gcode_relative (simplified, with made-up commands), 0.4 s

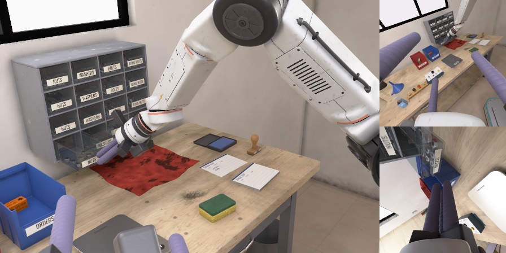R 675 -530 189, 74 -22 -64, -65 -48 -59, 8. L 543 97 399, 18 -98 -7, -98 -18 -4, 116. Camera 474 384 645, -4 -92 -38, -100 6 -3

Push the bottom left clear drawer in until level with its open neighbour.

T1 G91 G1 X11.6 Y-10.3 Z-0.2 A0.0 B0.0 C0.0 S0.0
T2 G91 G1 X-0.4 Y0.3 Z0.1
